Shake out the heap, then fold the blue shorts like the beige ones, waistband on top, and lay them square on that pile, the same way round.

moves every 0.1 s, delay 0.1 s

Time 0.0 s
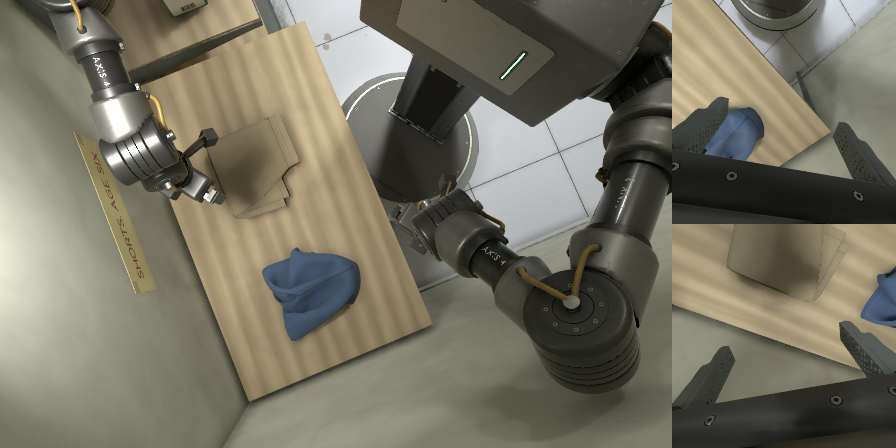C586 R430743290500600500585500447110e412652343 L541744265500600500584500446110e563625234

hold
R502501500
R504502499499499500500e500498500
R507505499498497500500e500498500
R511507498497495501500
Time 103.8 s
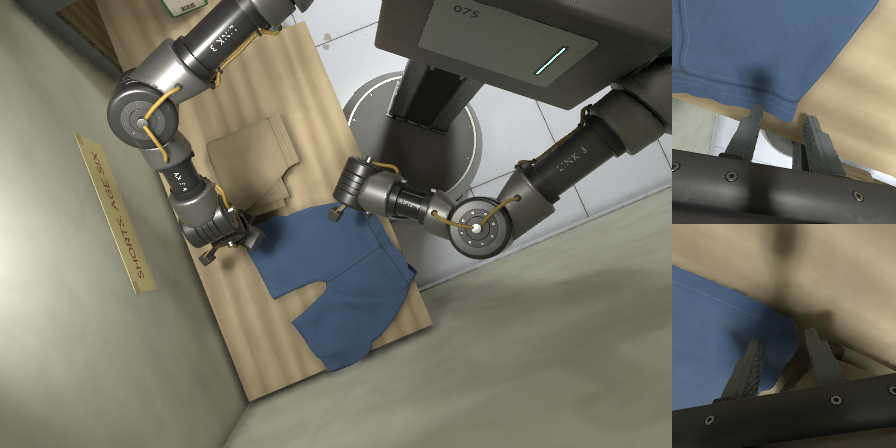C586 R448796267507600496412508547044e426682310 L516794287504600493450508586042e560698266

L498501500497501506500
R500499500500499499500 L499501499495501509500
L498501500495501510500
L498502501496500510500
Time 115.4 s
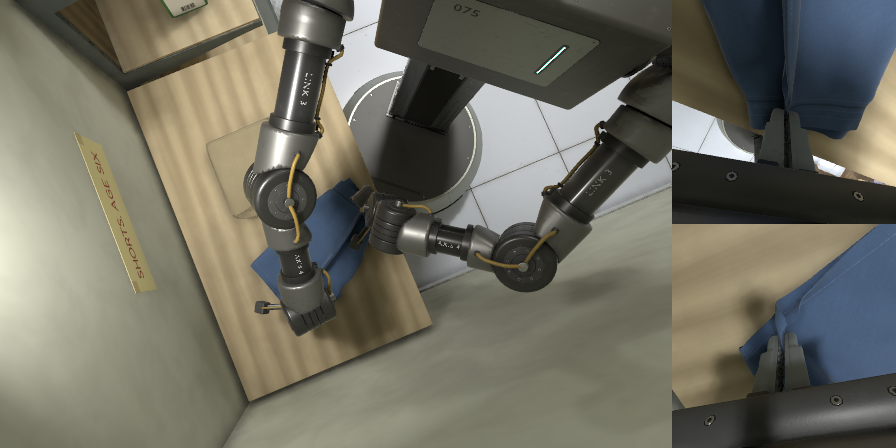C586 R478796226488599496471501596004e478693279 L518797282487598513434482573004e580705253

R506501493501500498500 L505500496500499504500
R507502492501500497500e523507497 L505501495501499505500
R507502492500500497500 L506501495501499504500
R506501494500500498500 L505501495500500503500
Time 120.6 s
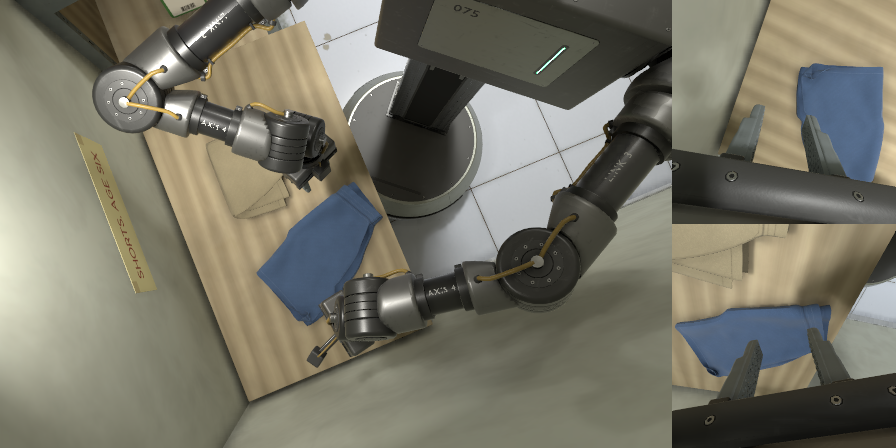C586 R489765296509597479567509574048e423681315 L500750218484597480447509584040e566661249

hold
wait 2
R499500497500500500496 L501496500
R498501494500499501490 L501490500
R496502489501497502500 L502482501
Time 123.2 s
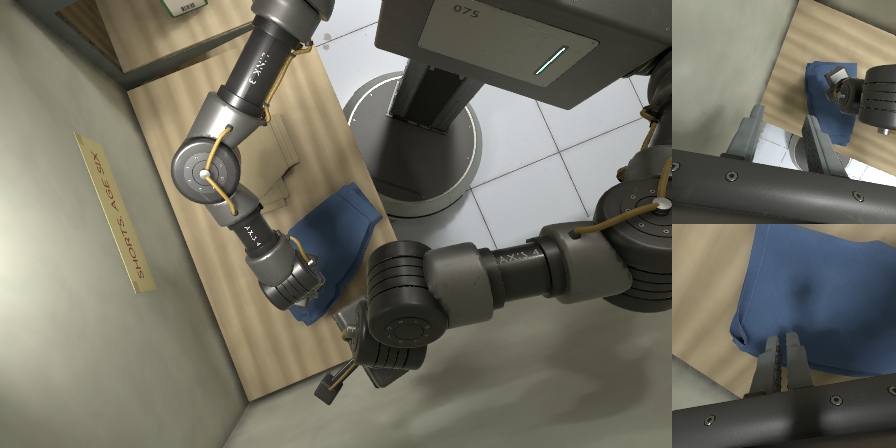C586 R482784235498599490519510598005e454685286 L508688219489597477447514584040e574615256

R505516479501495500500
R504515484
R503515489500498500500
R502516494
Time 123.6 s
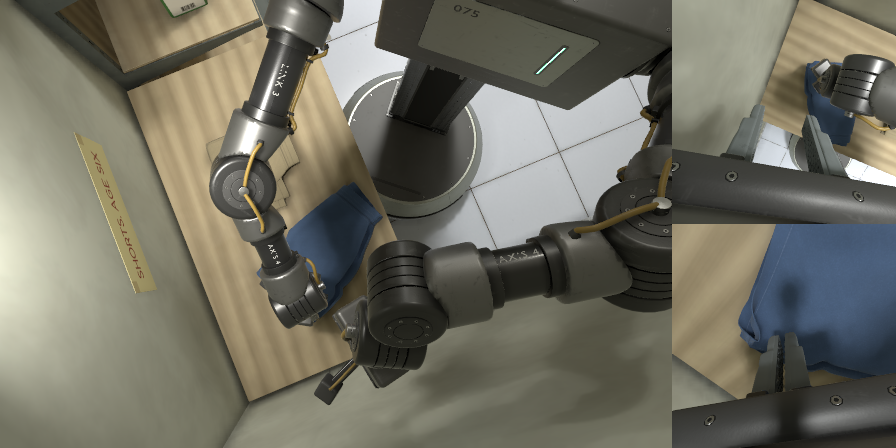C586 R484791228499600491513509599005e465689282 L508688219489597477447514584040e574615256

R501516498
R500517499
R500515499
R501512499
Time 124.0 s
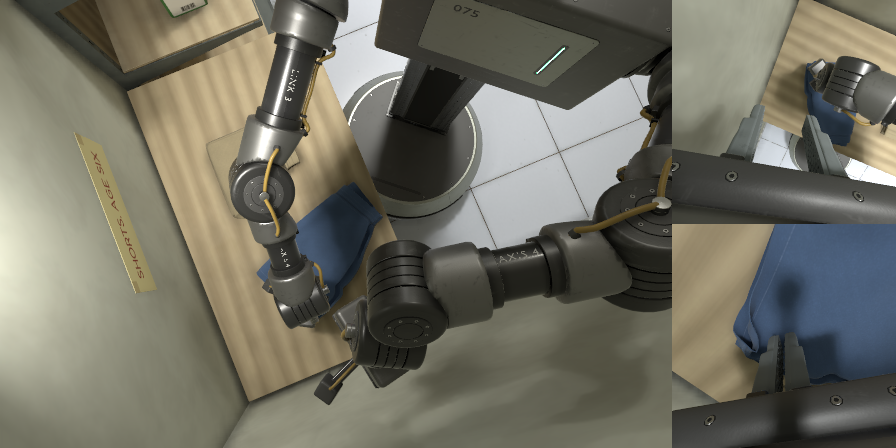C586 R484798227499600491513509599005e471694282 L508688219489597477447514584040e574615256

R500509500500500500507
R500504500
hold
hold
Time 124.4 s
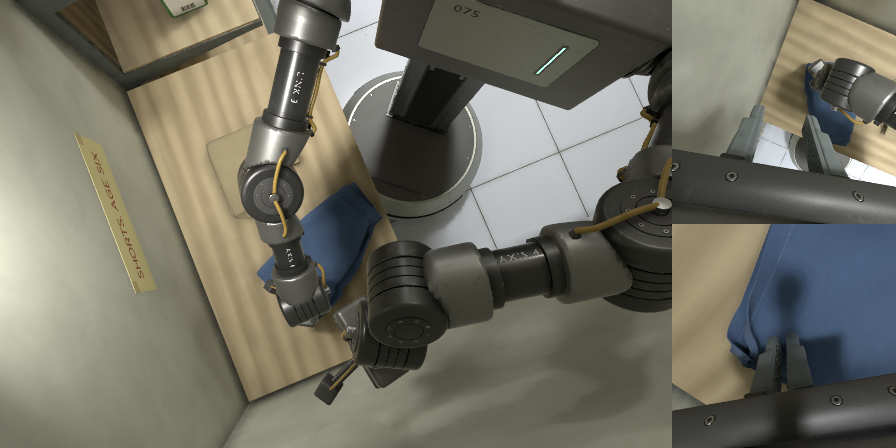C586 R484800227499600491513509599012e472696282 L508688219489597477447514584040e574615256

R500500500500500500509
R500500498
R500500496500500500508
R500499495
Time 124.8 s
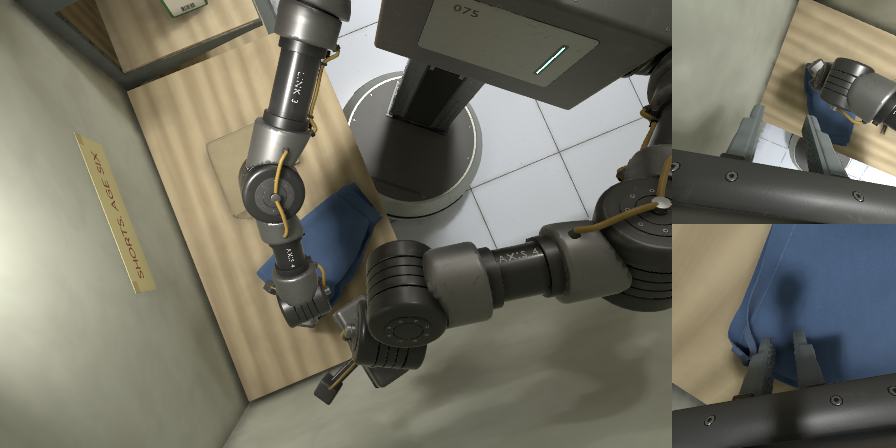C586 R484800226499600491513509599029e474696282 L508688219489597477447514584040e574615256

R499499495499500500509
R499499495
R499499495500500500508
R500500495
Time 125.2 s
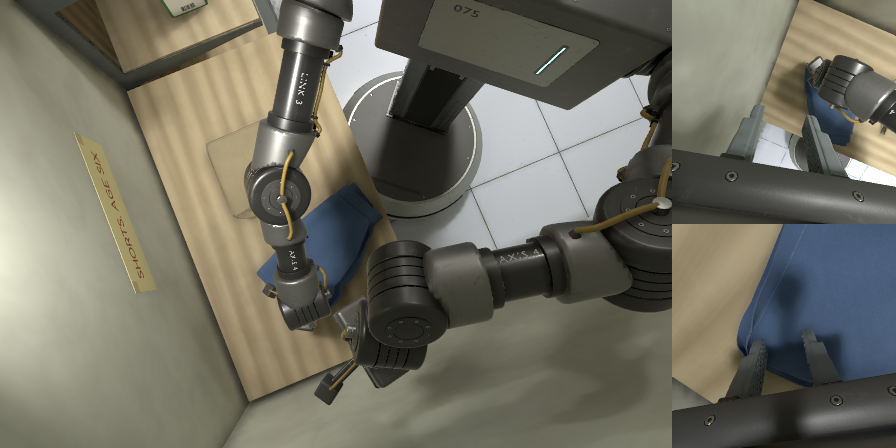C586 R484800224499600491513509599046e477697281 L508688219489597477447514584040e574615256

R500500495500500500509
R500499495
R499499495500500500509
R499500496
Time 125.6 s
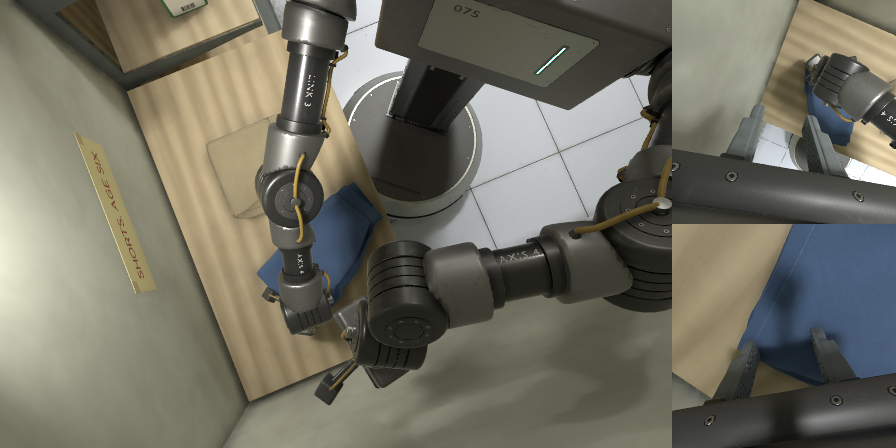C586 R484800222499600491513509599064e481697280 L508688219489597477447514584040e574615256

R499500496
R499500495
R500499495
R500496498
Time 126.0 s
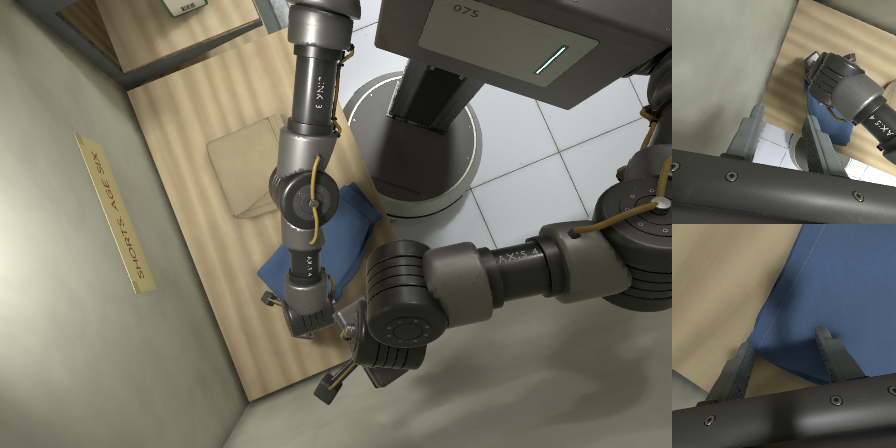C586 R484800220499600491513509599064e488699280 L508688219489597477447514584040e574615256

R499493500
R498489501
R499484502
R499481503
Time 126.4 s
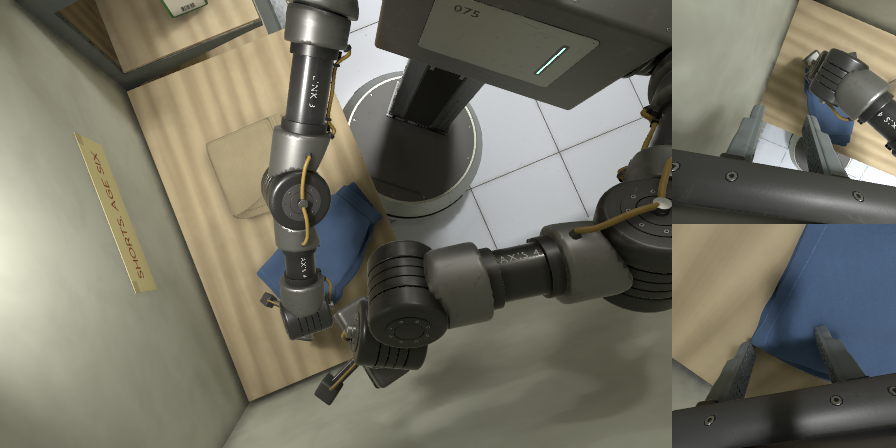C586 R483795220499600491513509599064e480694279 L508688219489597477447514584040e574615256

R499479503
R499481504
R499482503
R499487502
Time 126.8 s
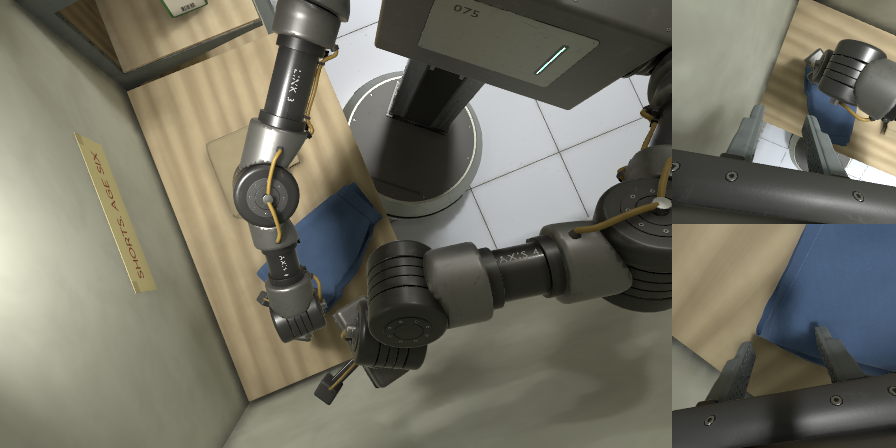C586 R483787222499600491513509599064e470688280 L508688219489597477447514584040e574615256

R500491501
R500496501
hold
hold
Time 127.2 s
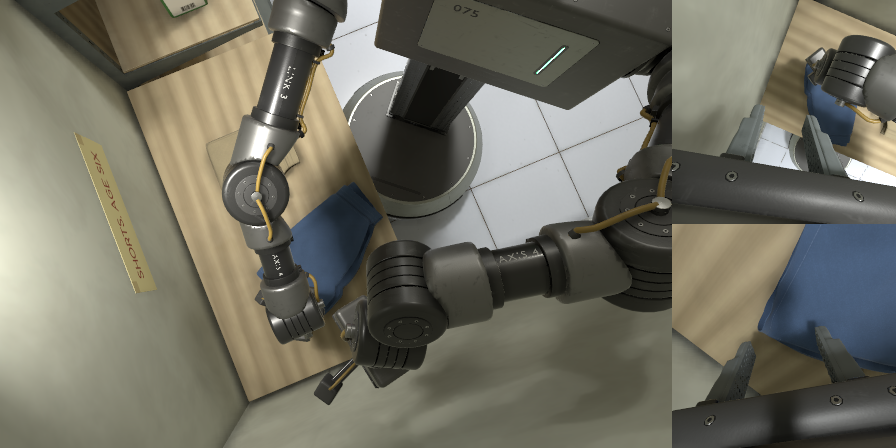C586 R482785222499600491513509599064e468687280 L508688219489597477447514584040e574615256

hold
R501499504500501500497
R502498508500502500496
R504497514499503499500
R505496519499505498500
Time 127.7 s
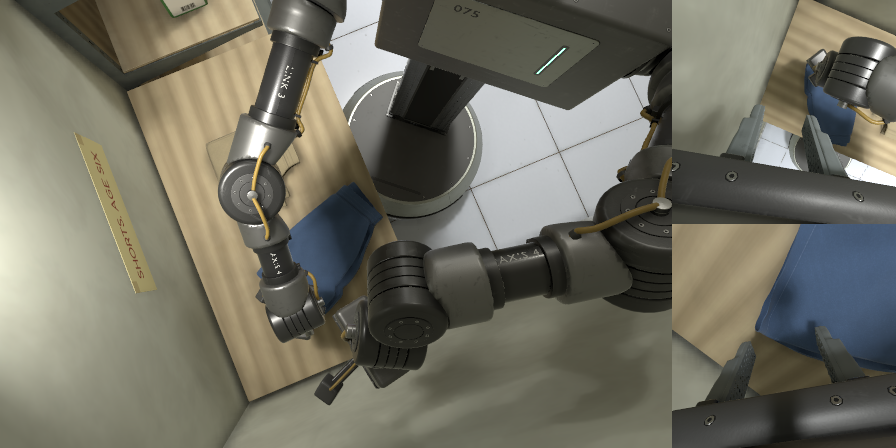C586 R483784224499600491515509598064e464686282 L508688219489597477447514584040e574615256

R507494524499506497500
R509493528499507496500
R510493532499508496496e471499517
R511493534499509496494
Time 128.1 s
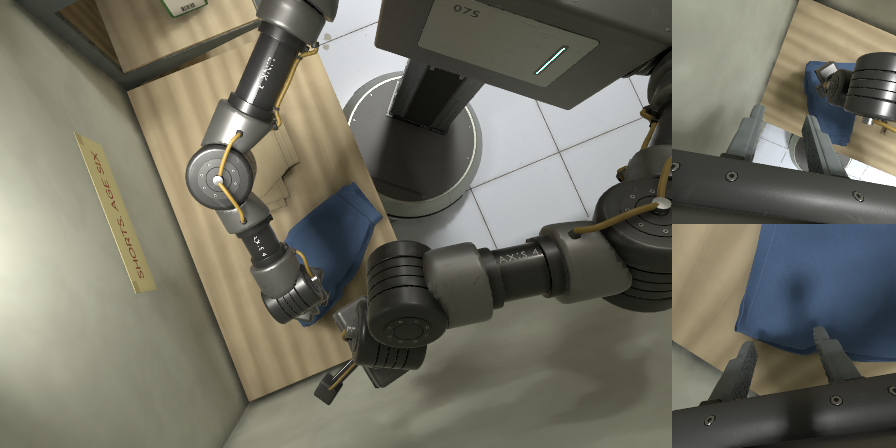C586 R486782235502599488525511596056e451686289 L508688219489597477447514584040e574615256

R513493535499509495500
R514494536499509495500
R514494534499509496500
R514496532500508496497
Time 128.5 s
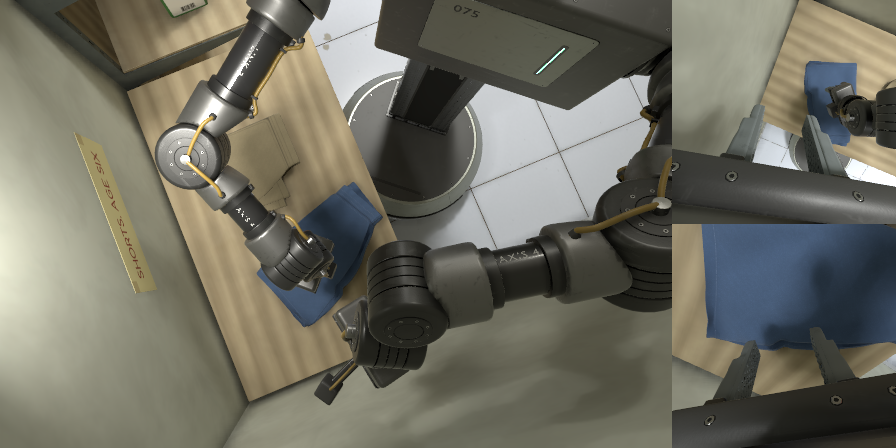C586 R492779250507599486538511592054e442689297 L508688219489597477447514584040e574615256

R515497529500508496500
R515498526499507496500
R516500524498507498500
R517503522498507500500
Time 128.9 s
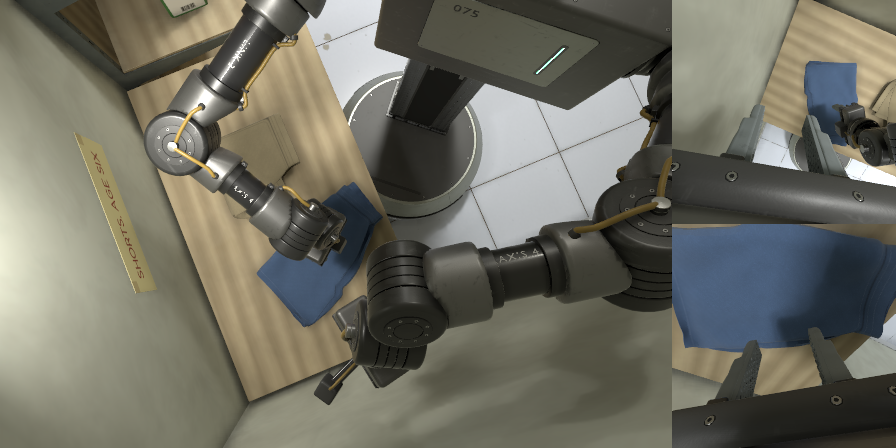C586 R498777262510598483550510586051e439692301 L508688219489597477447514584040e574615256

R519507522499507500500e509510497
R521510523499508500497e512512496
R522513523498508500500
R523514522498507501500
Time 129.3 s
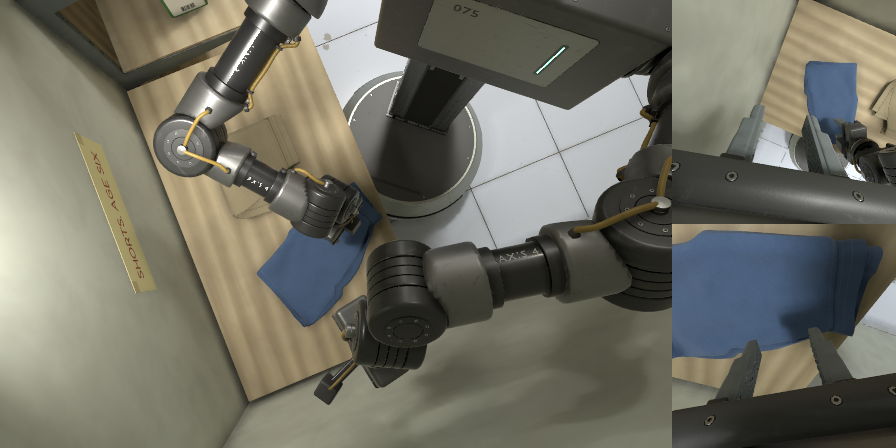C586 R506781272508597479559512580048e443698300 L508688219489597477447514584040e574615256

R522515521498507501500
R520516519498507500500
R518516517498506500500
R515516514499505501497
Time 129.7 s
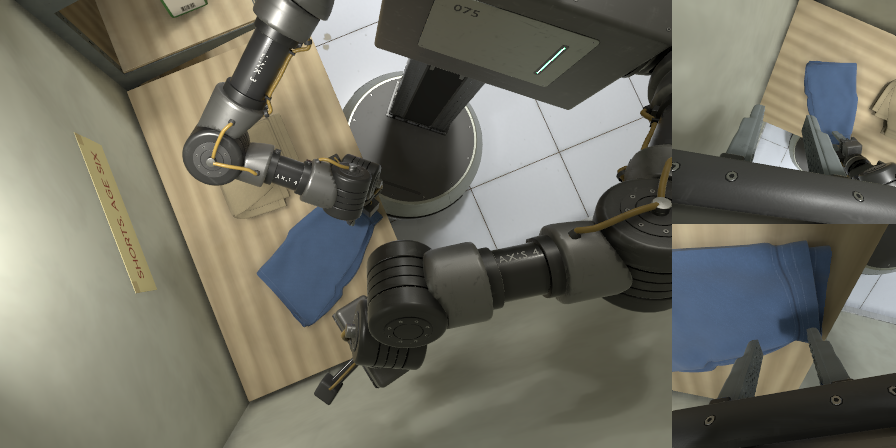C586 R515787281505597476567515572048e452707299 L508688219489597477447514584040e574615256

R511516511
R507514506499502500500
R503513502
R501513501
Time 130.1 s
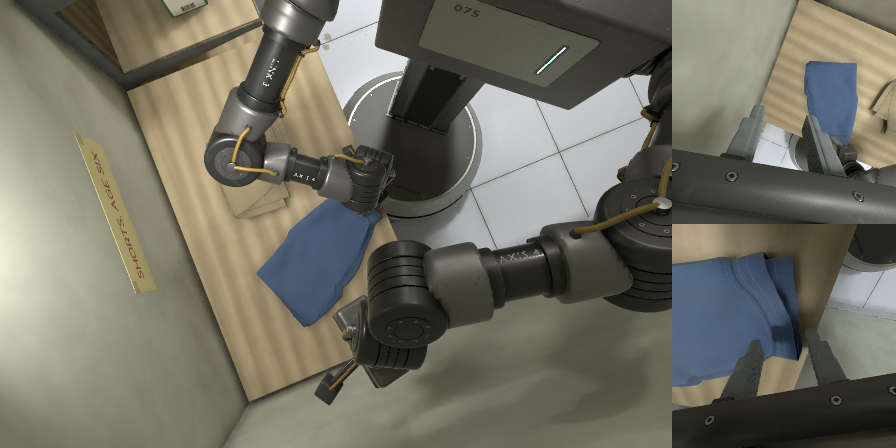C586 R520794285503596474570516569045e456713301 L508688219489597477447514584040e574615256

R500513499
R501512498e500504503
R501510499
R501506499
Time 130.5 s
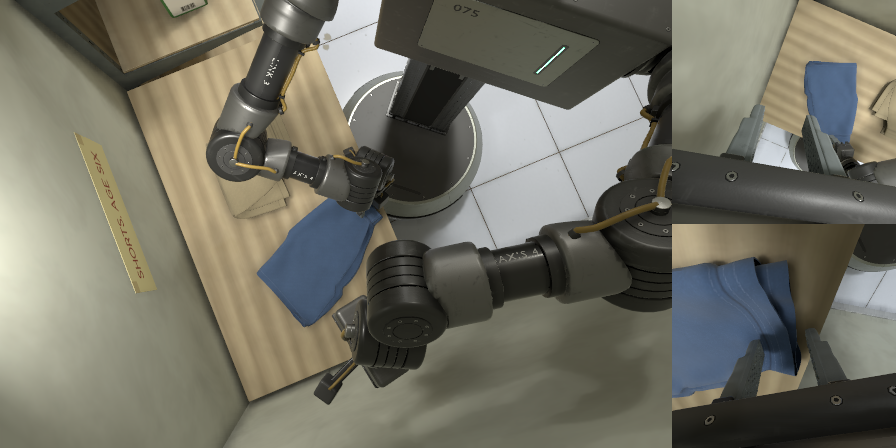C586 R520800284503596474570516569045e456715303 L508688219489597477447514584040e574615256

R500503500
hold
hold
R500500500500500500494
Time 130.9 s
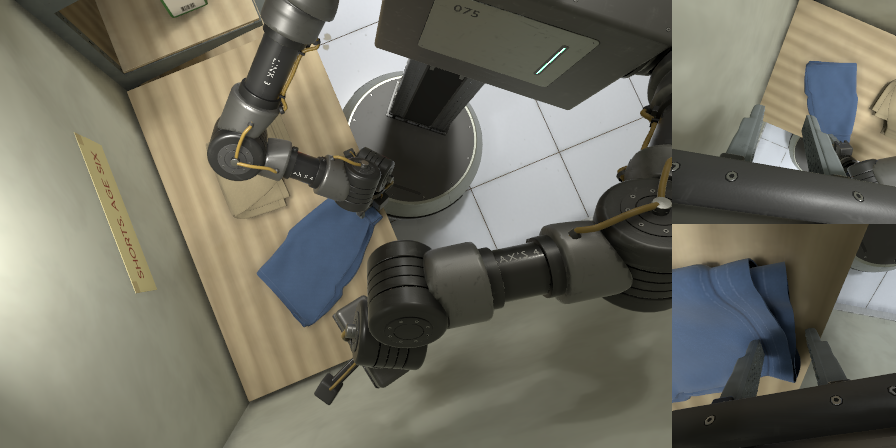C586 R520801284503596474570516569045e456716303 L508688219489597477447514584040e574615256

hold
hold
hold
R500499500500500500495
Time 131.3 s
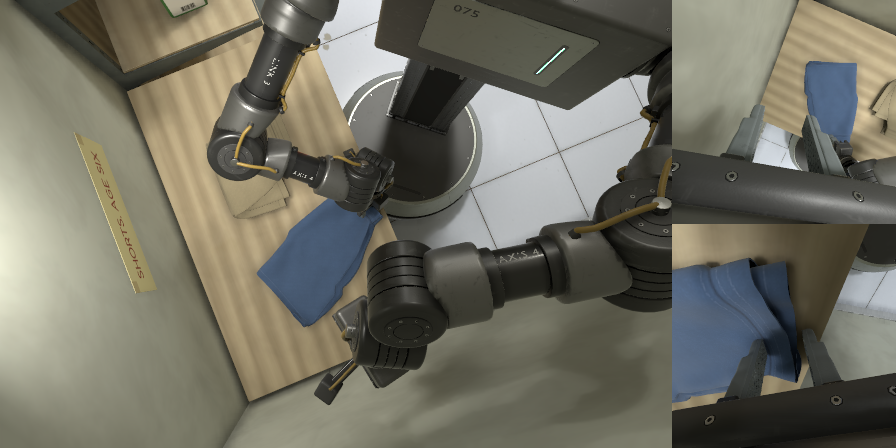C586 R520801284503596474570516569039e456716303 L508688219489597477447514584040e574615256

hold
R500500499
R500501499500500500490
R500500500500500500490
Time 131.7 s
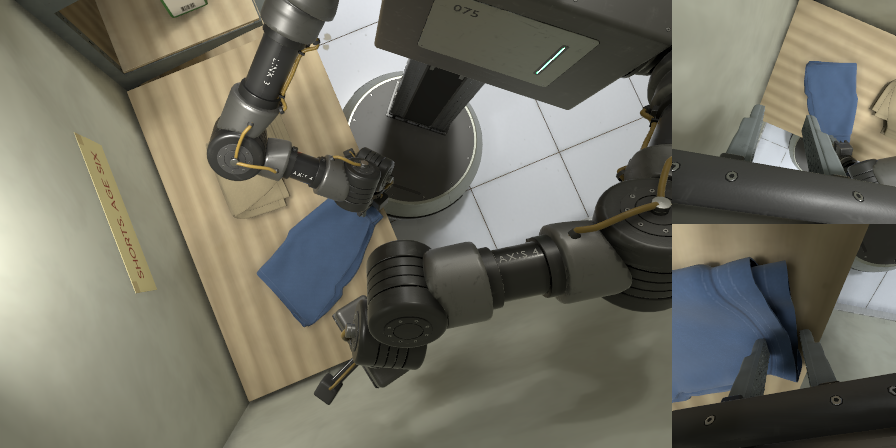C586 R520801284503596474570516569026e456716303 L508688219489597477447514584040e574615256

R499500500500500500504
hold
hold
hold
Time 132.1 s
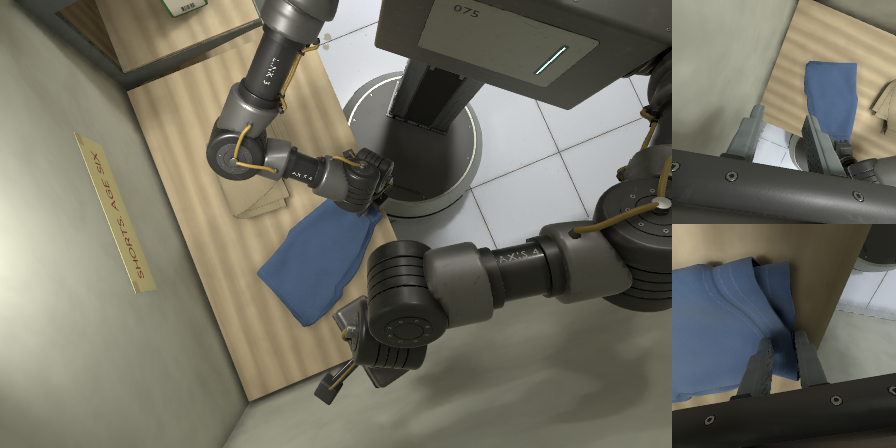C586 R520801284503596474570516569028e455715303 L508688219489597477447514584040e574615256

R500500500500500500492
hold
R500500500500500500492
hold
hold
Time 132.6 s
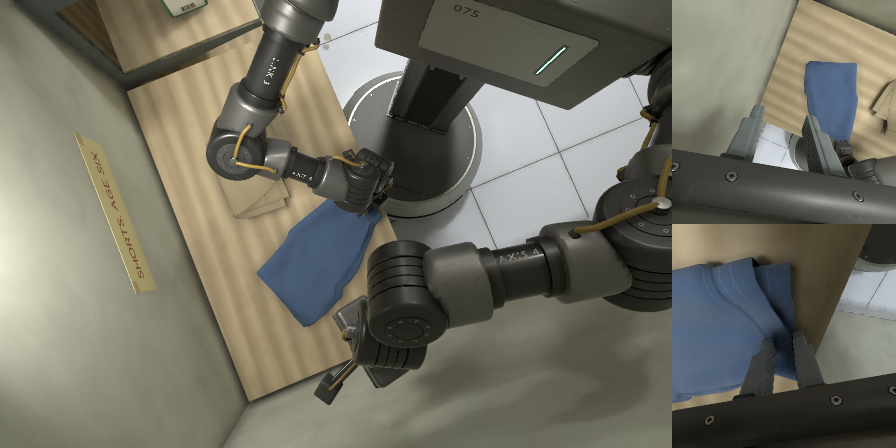C586 R520801284503596474570516569020e455715303 L508688219489597477447514584040e574615256

hold
R500501500500500500495
R499501499
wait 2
R500500500500500500495
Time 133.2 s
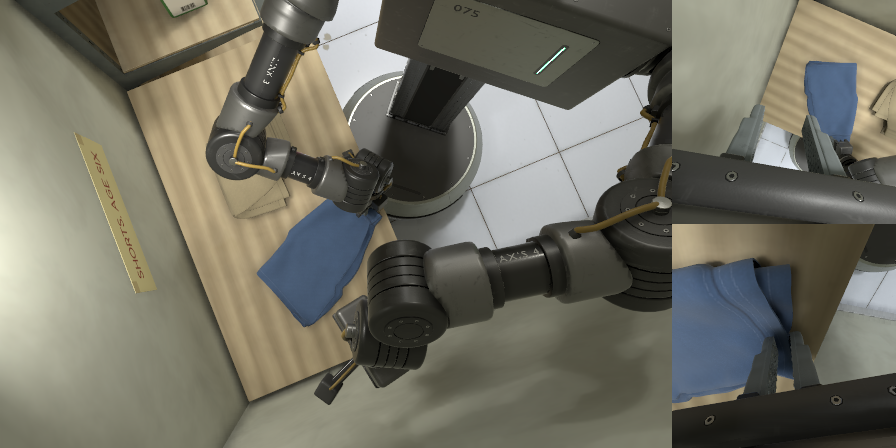C586 R519801283503596474570516569015e455715303 L508688219489597477447514584040e574615256

hold
hold
R500501499500500500496
hold
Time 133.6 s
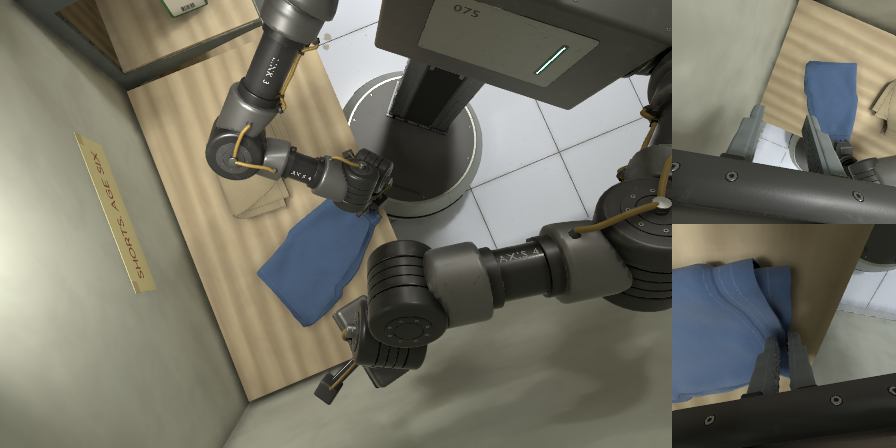C586 R519801283503596474570516569007e455715303 L508688219489597477447514584040e574615256

R500502500
R500503500
R499503500
hold
hold
